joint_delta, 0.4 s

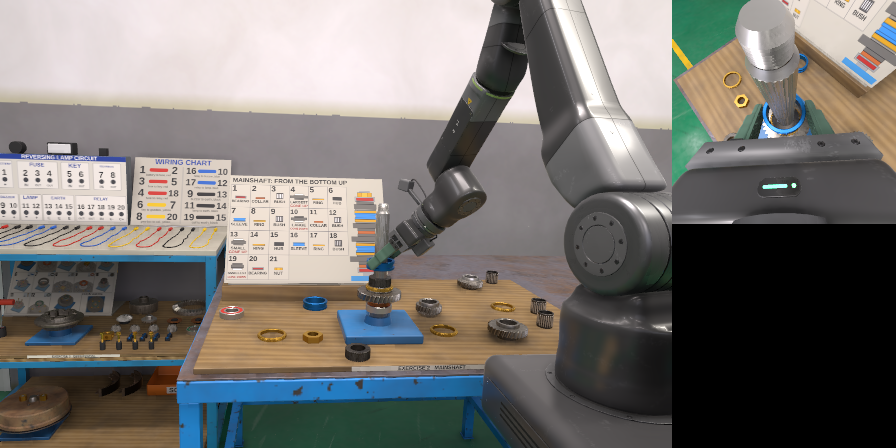R joints -13 39 100 85 28 66, 532 208 168, 43 57 -69, 80 -60 0, 59. Torso joints 484. Base. Camera -460 409 403, 98 -10 -16, -10 -99 3

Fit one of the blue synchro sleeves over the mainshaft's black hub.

R513541501567507412488 B500500500
